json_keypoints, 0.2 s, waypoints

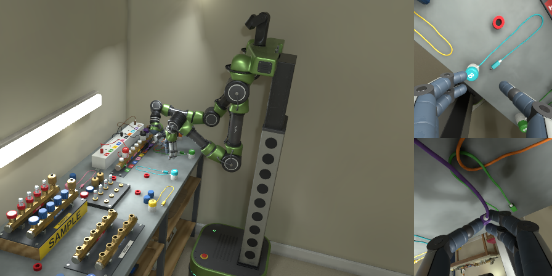R 510 -43 63, -57 10 -82, -40 -90 17, 3, tips 0 -7 142, 12 14 147, -12 11 147. L 400 203 143, 0 0 -100, 64 -77 0, 49, tips 0 34 145, 12 -32 146, -12 -33 146. Base. Camera -162 2007 1119, 18 -89 -41, -96 -24 10
{"right": {"points": [578.6, -54.6, 161.4, 515.0, -32.7, 61.4, 505.9, -53.0, 65.2], "thumb": [0.0, -7.3, 142.2], "index": [11.5, 14.2, 147.3], "middle": [-11.5, 10.5, 146.7]}, "left": {"points": [400.5, 203.8, 263.1, 422.6, 176.7, 143.2, 378.0, 229.7, 143.0], "thumb": [0.0, 33.9, 145.3], "index": [11.5, -32.4, 146.0], "middle": [-11.5, -32.5, 146.1]}, "base": [0.0, 0.0, 0.000]}

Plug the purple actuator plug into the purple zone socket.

{"right": {"points": [570.2, -60.2, 214.9, 527.0, -40.7, 104.3, 519.5, -59.2, 105.7], "thumb": [0.0, 17.3, 128.7], "index": [11.5, -17.8, 129.3], "middle": [-11.5, -17.5, 130.7]}, "left": {"points": [400.8, 203.9, 262.8, 423.0, 176.7, 142.9, 378.2, 230.0, 142.7], "thumb": [0.0, 34.1, 145.3], "index": [11.5, -32.6, 146.0], "middle": [-11.5, -32.8, 146.1]}, "base": [0.1, -0.1, 0.000]}
